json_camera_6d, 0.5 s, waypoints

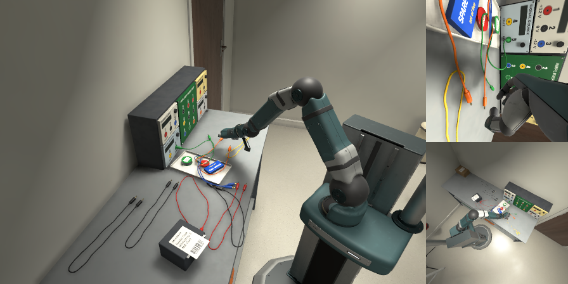R 87 -24 1388, 14 16 98, -98 -12 16, 12, tips 18 28 106, 18 66 108, 6 43 74. Base. Camera 857, 0 -81 -58
{"arm": {"position": [0.087, -0.024, 1.388], "rotation": [-0.145, 0.980, -0.137, -0.979, -0.122, 0.162], "gripper": 0.012, "thumb": [0.018, 0.028, 0.106], "index": [0.018, 0.066, 0.108], "middle": [0.006, 0.043, 0.074]}, "base": [0.000, 0.000, 0.000]}

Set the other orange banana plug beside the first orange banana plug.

{"arm": {"position": [0.089, 0.001, 1.393], "rotation": [-0.103, 0.992, -0.071, -0.987, -0.093, 0.129], "gripper": 0.012, "thumb": [0.018, 0.027, 0.106], "index": [0.017, 0.066, 0.108], "middle": [0.006, 0.043, 0.074]}, "base": [0.000, 0.000, 0.000]}
